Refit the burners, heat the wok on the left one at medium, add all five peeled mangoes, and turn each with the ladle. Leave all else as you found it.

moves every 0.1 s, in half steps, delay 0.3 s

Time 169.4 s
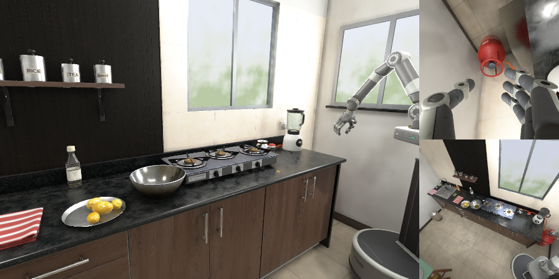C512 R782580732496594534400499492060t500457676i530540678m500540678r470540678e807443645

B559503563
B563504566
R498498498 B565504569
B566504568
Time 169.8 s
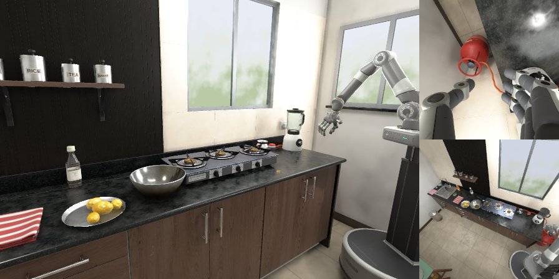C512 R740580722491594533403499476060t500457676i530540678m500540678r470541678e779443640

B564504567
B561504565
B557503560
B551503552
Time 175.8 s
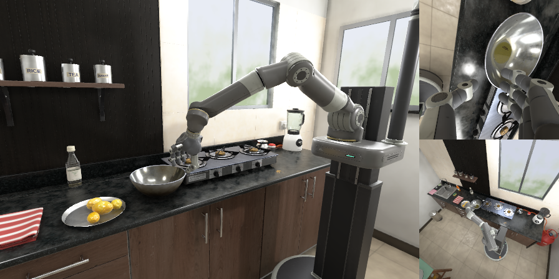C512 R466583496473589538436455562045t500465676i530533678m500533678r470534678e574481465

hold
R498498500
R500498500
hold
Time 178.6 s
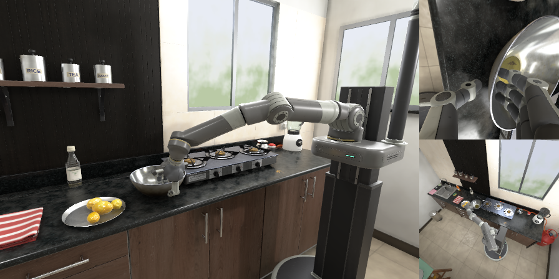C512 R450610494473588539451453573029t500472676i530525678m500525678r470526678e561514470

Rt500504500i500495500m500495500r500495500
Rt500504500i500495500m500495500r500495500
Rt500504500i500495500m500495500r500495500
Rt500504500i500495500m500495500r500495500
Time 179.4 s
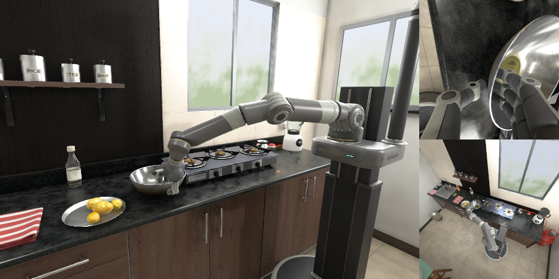C512 R450610495473588539451453573007t500482676i530514679m500513678r470515679e561514470

Rt500503500i500499500m500497499r500499500
Rt500510495i500494498m500491497r500493498
Rt500519489i500488495m500485494r500488495
Rt500527484i500484493m500481491r500484493
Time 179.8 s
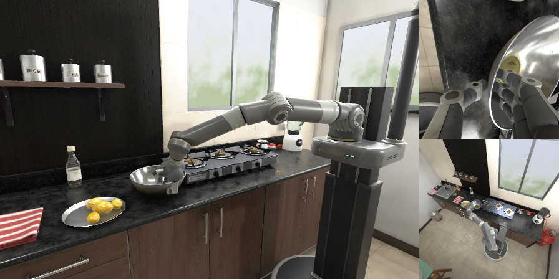C512 R450610494473588539451453573001t500487676i530515679m500511679r470516679e561514470

Rt500526485
hold
Rm500482492
hold
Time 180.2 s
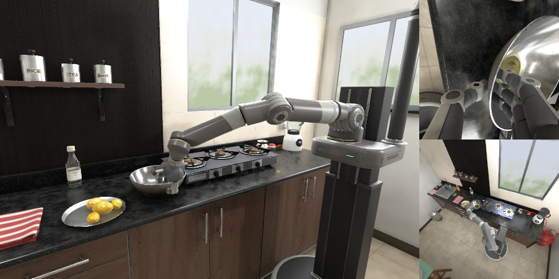C512 R450610494473588539451453573000t500489675i530513678m500509679r470513678e561514470

hold
R502498498512500506500
R504496498526500515500
R504496494532498519500
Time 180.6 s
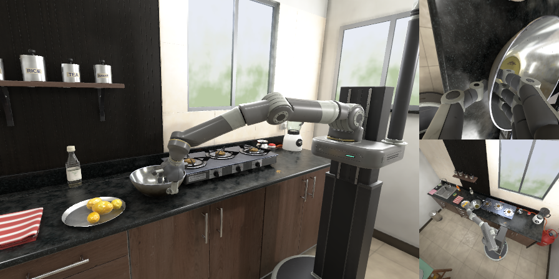C512 R450610494473588539451452573000t500489675i530513677m500509678r470513678e561514470

R504494496531500521500
R502496498531500523500
R500496498533500523500
R502496496533500521500
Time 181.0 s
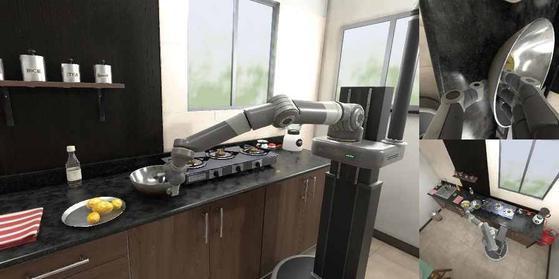C512 R450610494466578552456438565000t500490675i530513678m500509679r470513678e565517460

R502492496531500521500
R500476498520500515500t500523488i500483492m500480490r500483492
R500454500
R502436504
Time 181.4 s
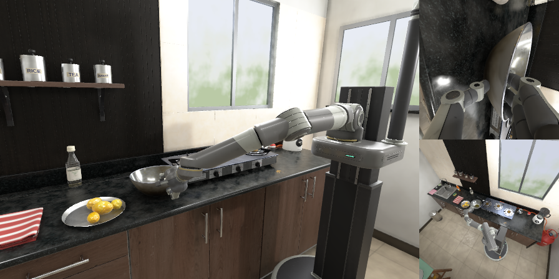C512 R451609494455558568467419548000t500491674i530514678m500510679r470515679e572529448

R506432508506500502500
R508420510
R512414516
R515414524
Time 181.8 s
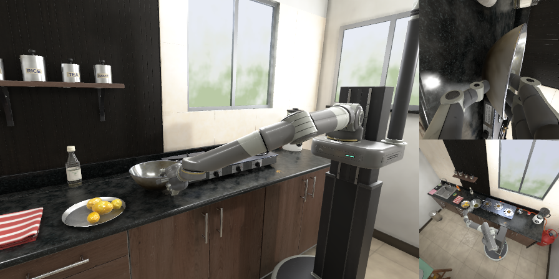C512 R451603494452551571472414543000t500490674i530514678m500510679r470515679e575527444

R517420528
R523426537
R531436547
R536450557t500522489r500482492
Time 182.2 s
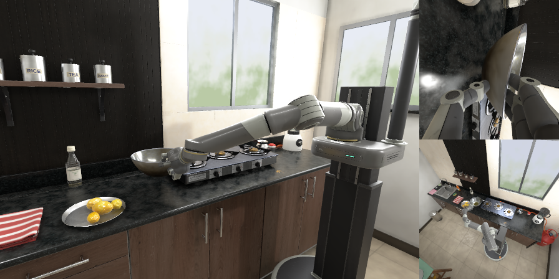C512 R453584498452551571471414542000t500490674i530514678m500510679r470515679e578514441

R540462565
R542476569506502504500
R544484571508502504500
R544490571
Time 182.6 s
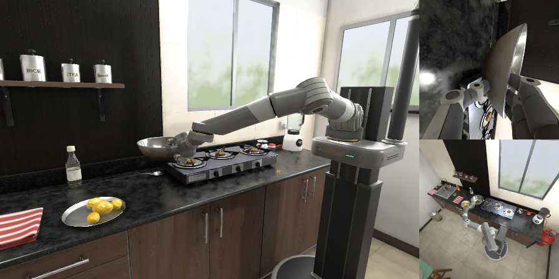C512 R459570508452551571471414542000t500490674i530514678m500510679r470515679e583500440

R544496571506500504500
R546500571
R546500571
R544504571
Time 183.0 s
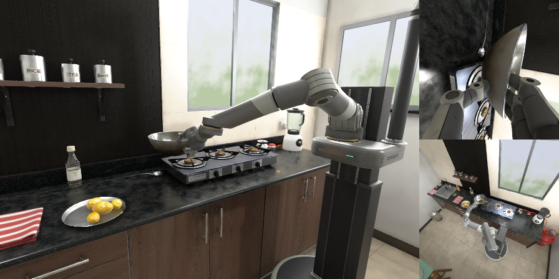C512 R468567524452550572472413541000t500490674i530514678m500510679r470515679e586494439

R540512565
R533516551
R525518537
R517520524t500521490i500482492m500479490r500482491
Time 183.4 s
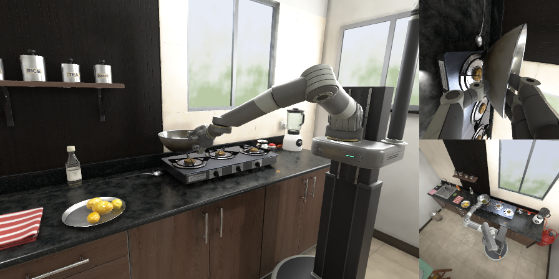C512 R478568541451549572472413541000t500490674i530514678m500510679r470515679e586492441

R512522516
R508520510
R506518506
R504518502
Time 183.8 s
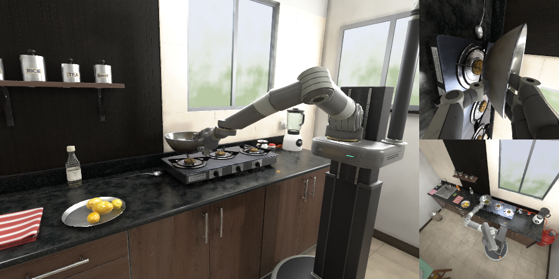C512 R484573550451549572472413541000t500490674i530514678m500510679r470515679e584494442

R502518502
R502518500
R502516500
R502508500
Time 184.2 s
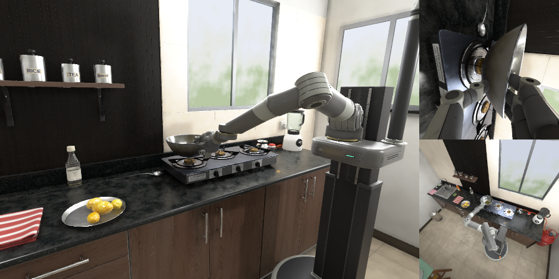C512 R485578551452549572472413541000t500490674i530514678m500510679r470515678e583498441

R502500500
hold
hold
Rt500520491i500482491r500481491
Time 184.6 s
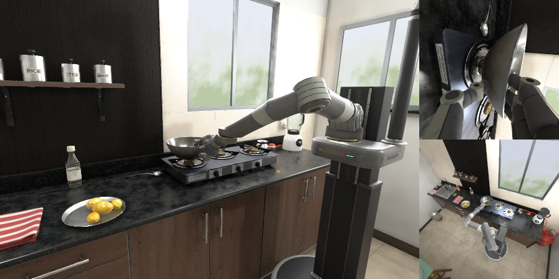C512 R485581551452549572473413541000t500490674i530514678m500510679r470515678e582501441

R502500500500500500500t500517493i500484493m500482492r500484493
Rt500507497i500493497m500492497r500493497
Rt500499500i500501500m500501500r500501500
R500500500t500498500i500502500m500502500r500502500
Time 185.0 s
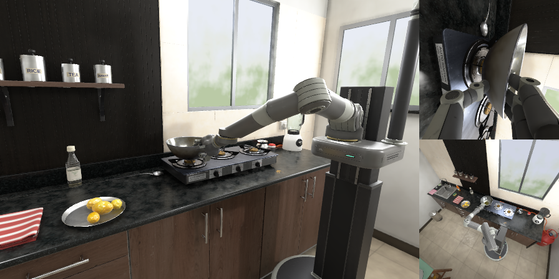C512 R485582551451549573473413540000t500490674i530514678m500510679r470515678e582502441

Rt500497500i500503500m500503500r500503500
Rt500496500i500503499m500503499r500503499
Rt500489501i500509499m500512499r500508499
Rt500489501i500507499m500513498
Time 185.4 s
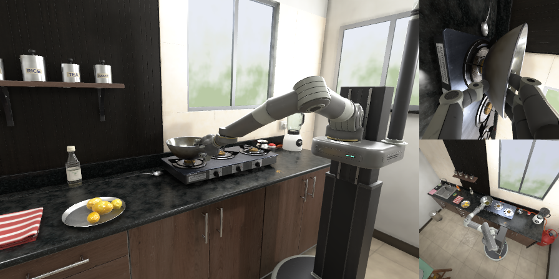C512 R485581552452549572472413541001t500488674i530516679m500512680r470517679e582501441

Ri500503500m500508499r500504500
Rt500495501m500502500r500499500
Rr500498500
Rm500499500
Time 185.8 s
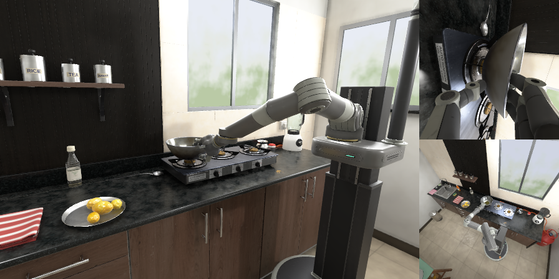C512 R485582552451549572473413540018t500480675i530523678m500522678r470524678e582502441

Rm500499500
hold
hold
R504484494
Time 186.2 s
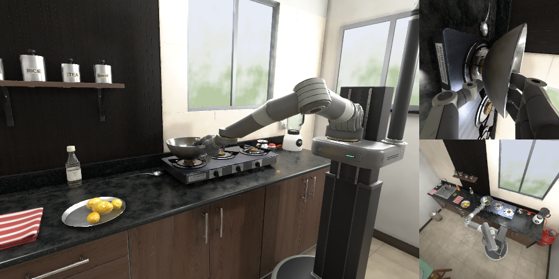C512 R485582552451549573473413540025t500475676i530523678m500524678r470523678e582502441

R508464488
R510452484
R512450482
R512450484
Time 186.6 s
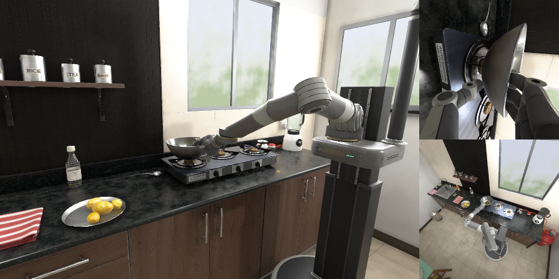C512 R485581551451549573473413540025t500475676i530523678m500523678r470523678e582501440

R513450480
R519454470
R527458459500500500500t500497500i500502500m500502500r500503500
R533470455498492494500t500489500i500511500m500511500r500511500
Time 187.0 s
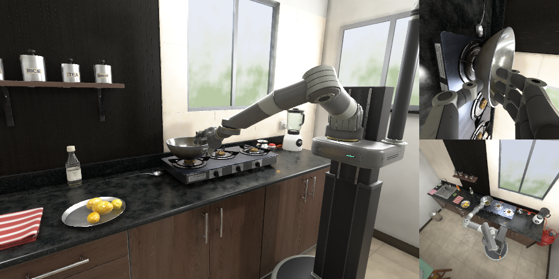C512 R488569547451549572473413540025t500475676i530523678m500523678r470523678e588491439

R533480457494484488500t500481500i500519500m500519500r500519500
R533490465493474480500t500475500i500524500m500524500r500524500
R533498469493464474500i500518500
R531506475495460468500
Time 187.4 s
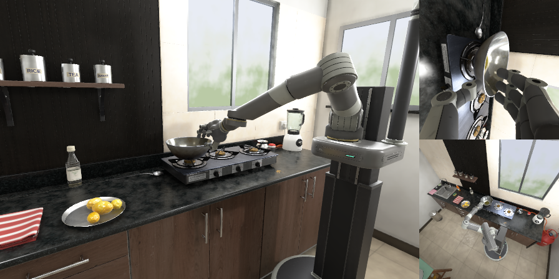C512 R494560539450550571470414540031t500472676i530526678m500526678r470526678e598482436

R525522481499456464500
R514534486503454462500
R504538492505454464500m500501500
R502540498507454466500
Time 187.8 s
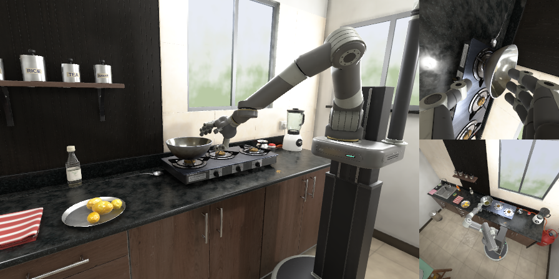C512 R501560531445563555445423533076t500449676i530549678m500549678r470549678e606460448

R502538500509454466500e475472597
R500540500515454468500e474486573
R502550498525450473500
R504556498531452479500
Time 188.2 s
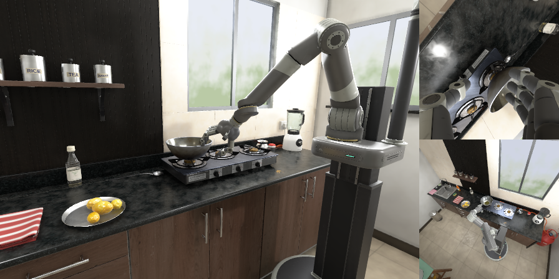C512 R503569529448576539419442505079t500447676i530550678m500550678r470550678e603448469

R504562492533454481500
R504566496533454481500
R504570498531454481500
R504570498530456483500
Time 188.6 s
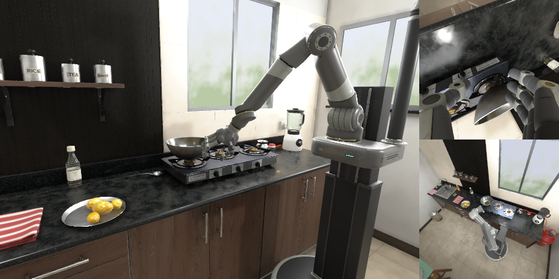C512 R503579528450579535414462465079t500447676i530550678m500550678r470550678e596451473

R504564496528460485500
R504552494524466487500
R502528498514482494500
hold
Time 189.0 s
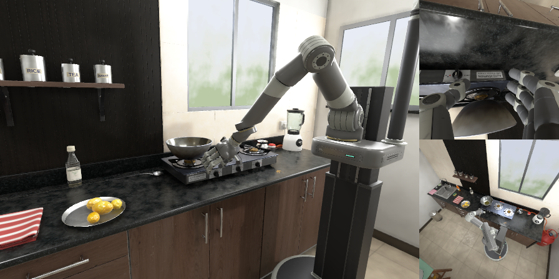C512 R504595528450578537430487430079t500447676i530550678m500550678r470550678e589469456

R500500500500500500500
hold
hold
hold
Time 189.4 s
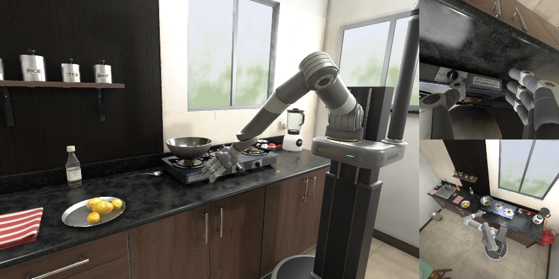C512 R505602527448577538441500419079t500447676i530550678m500550678r470550678e587481446

R509512520
R519526543
R526538561
R530540569500500502500e464574497
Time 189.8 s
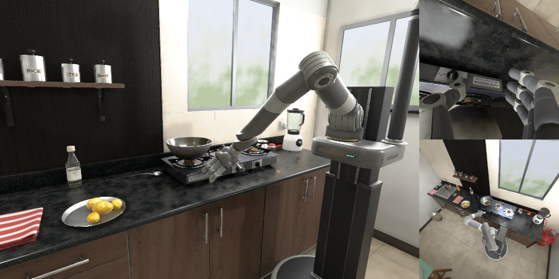C512 R505602527448577538441500419079t500447676i530550678m500550678r470550678e587481446

R520530565
R505520548
R491510536
R487502526
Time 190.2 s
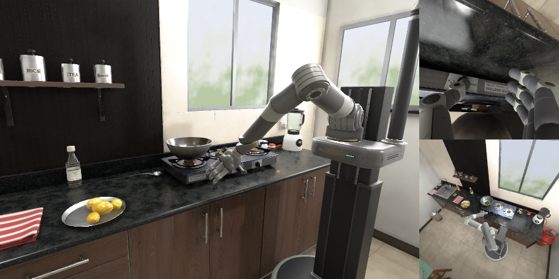C512 R510610539448577538441500419079t500447676i530550678m500550678r470550678e581493446

R488492512
R488486500
R486486492
R484490488
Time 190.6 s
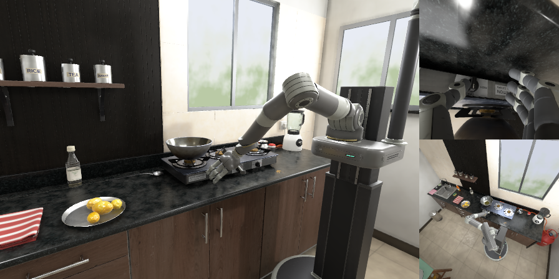C512 R509612548448577538441499419079t500447676i530550678m500550678r470550678e575498451

R480494485t500502500
R480498485t500503500
R480504485
R482510488
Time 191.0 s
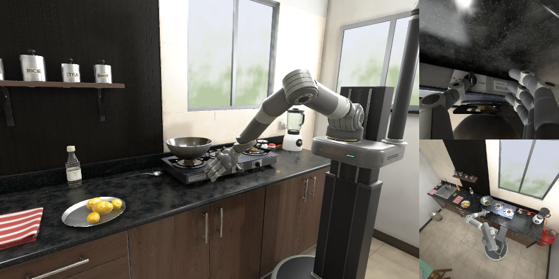C512 R506610547448577538441499419082t500445676i530550678m500550678r470550678e575494452

R486514490t500504500
R486518490
R486522490t500507500
R488526492t500509500
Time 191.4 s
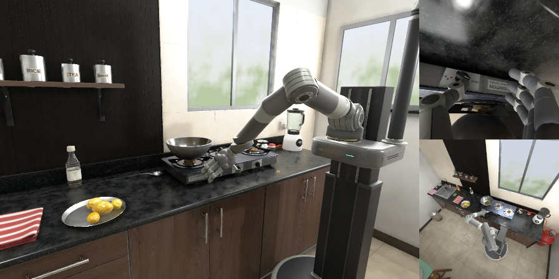C512 R503610545448577538440500420082t500444676i530550678m500550678r470550678e575494452

R490526494t500511501
R494522498t500510501
R502506504
Rt500501500
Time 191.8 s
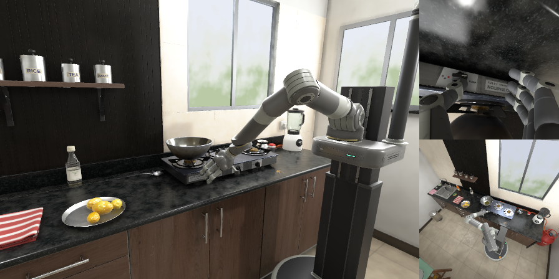C512 R501611543449576540440503420083t500444675i530550678m500550678r470550678e576495451

R508498490t500497500
R515496478t500495500
R517492470t500495500e523496473
R513486470
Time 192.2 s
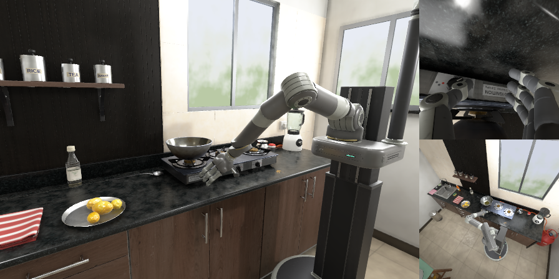C512 R500614543448577538441500419073t500453676i530550678m500550678r470550678e574497452

R507476466
R501466466
R499464472t500499500
R497472478
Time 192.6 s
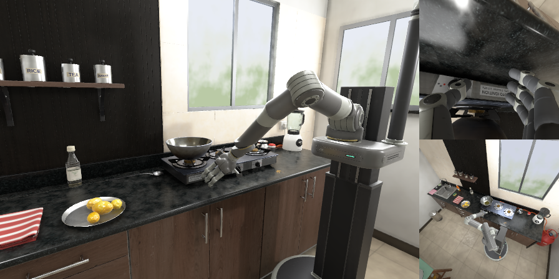C512 R504612537448577538441499419078t500449676i530550678m500550678r470550678e579496447

R496486488
hold
hold
hold
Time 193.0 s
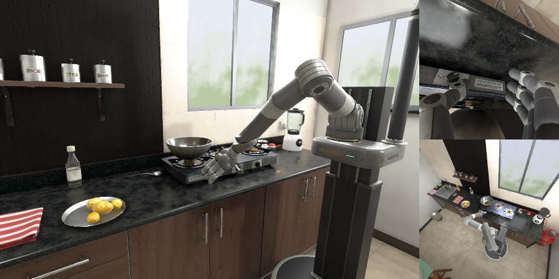C512 R503605531448577538441499419079t500448676i530550678m500550678r470550678e584486446

hold
R502480498
R504458494
R504452490
R502458488500502500500t500504500i500496500m500496500r500496500
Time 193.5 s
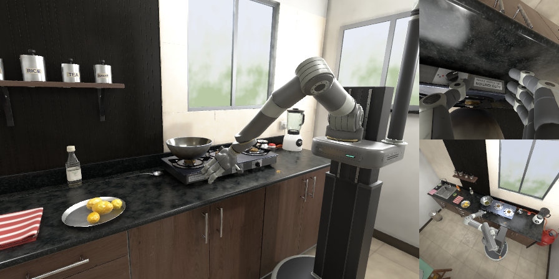C512 R503604530448577538441500419079t500448676i530550678m500550678r470550678e584486446

R500474490494510496500t500506500i500495500m500495500r500495500e511440544
R498488494488518494500t500508500i500496500m500496500r500496500e496428586
R496492500486522496500t500503500i500497500m500497500r500497500e489422618
R496492498486522496500t500505500i500495500m500495500r500495500e491430628
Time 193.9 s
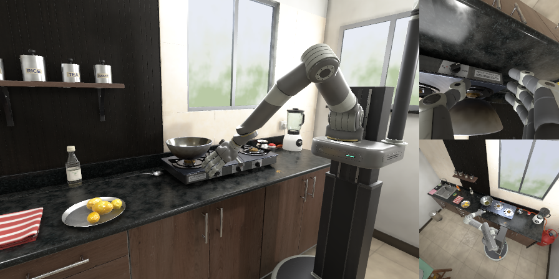C512 R504595528449577538440499420076t500449676i530549678m500549678r470549678e589475450

R496492496486524494500t500504500i500495500m500495500r500495500e491446622
R496496492482526492500i500495500m500495500r500495500e491466606
R494496492480526493500t500511498i500494499m500494499r500494499e492480584
R496500494478532491500t500501500i500498500m500498500r500498500e488492572
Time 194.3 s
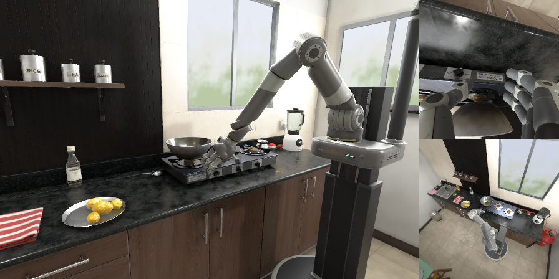C512 R504593527458582538427494432065t500455676i530544678m500544678r470544678e588460471

R494506494474540489500
R492510492468546487500
R490512492468548487500
R492514492468548487500
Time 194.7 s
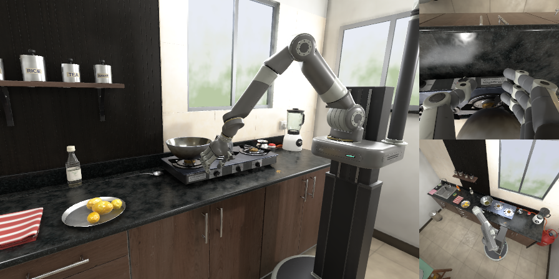C512 R503593525472590533413490452055t500461675i530539678m500539678r470539678e586455489

R492514492468548489500
R492514494468546489500
R492514496470542489500
R494512498476534491500
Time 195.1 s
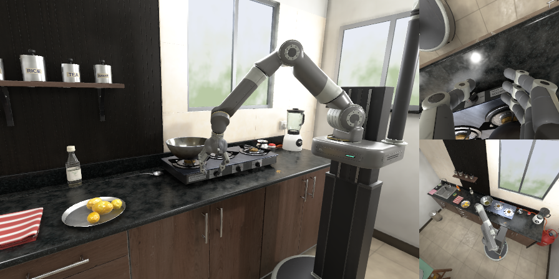C512 R501595523490598518401492490058t500458676i530539678m500540678r470539678e580459503

R498506498488518496500
hold
hold
hold
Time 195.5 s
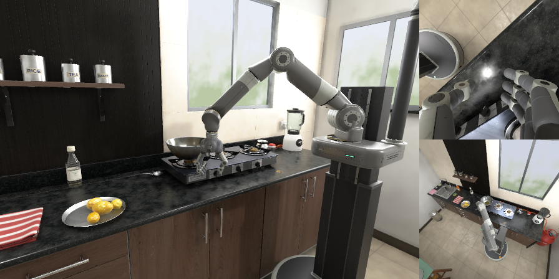C512 R500598521500600501402500518058t500458676i530539678m500540678r470539678e575464513

R500502502
hold
R502502502
hold
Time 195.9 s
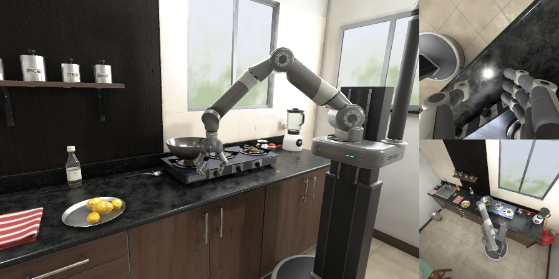C512 R500598521500600500402500520058t500458676i530539678m500540678r470539678e575465514

hold
hold
R500500498 B502500500
B509500501
B521500502
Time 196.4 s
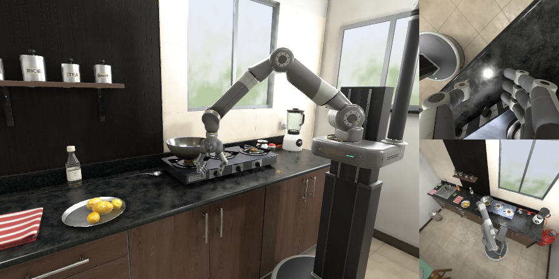C512 R500598522500600500402500520058t500458676i530539678m500540678r470539678e575465514

B533500504
B544500506
B552500507
B557500507
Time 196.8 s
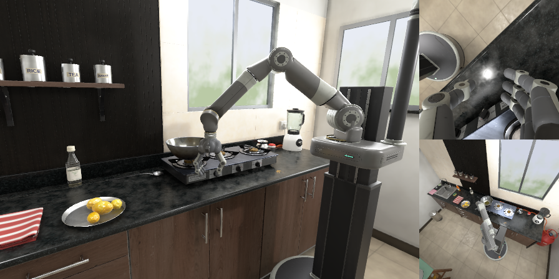C512 R497598519500600500402500519058t500458676i530539678m500540678r470539678e571465511

B561501508
B563501509
B561500507
B556500506
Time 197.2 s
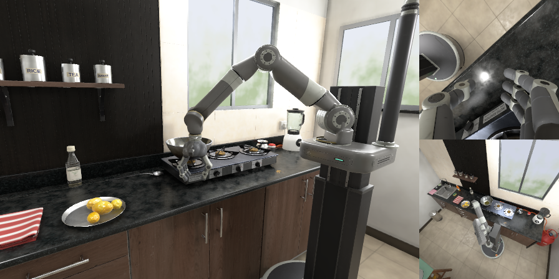C512 R478598503500600500402500518058t500458676i530539678m500540678r470539678e553465497

B550500507
B541500506
B531500504
B519500503
